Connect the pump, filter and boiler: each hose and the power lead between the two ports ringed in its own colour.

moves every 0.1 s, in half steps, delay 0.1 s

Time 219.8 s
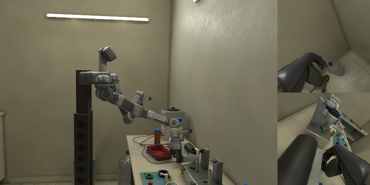C506 R568644603507600499489500401007t510540623i524560625m505563626r490542557l478541551e500577669 L508611806500600500502500400024t515473625i524434625m506434625r490460566l479461559e484603720

R527488526
R529488528
R523490522
hold
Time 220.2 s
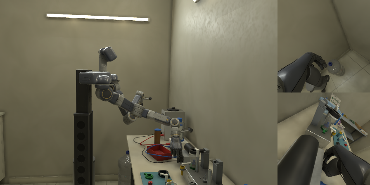C506 R569643604507600499489499401007t512541623i524562626m505563626r490543556l478542551e500577669 L508611805500600500502500400024t515473625i524434625m506434625r490460566l479461559e484603720

hold
R514492515
R503492508e497494513
R497494503e495494515
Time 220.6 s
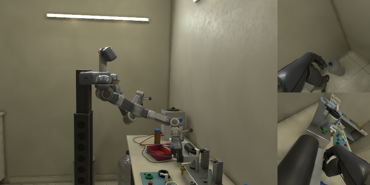C506 R569643604507600499489500401007t512540623i524562626m505563626r490543556l478542551e500577669 L508611805500600500502500400024t515473625i524434625m506434625r490460566l479461559e484603720

R493494502
hold
hold
R497496503t506534481i496478491m499479489
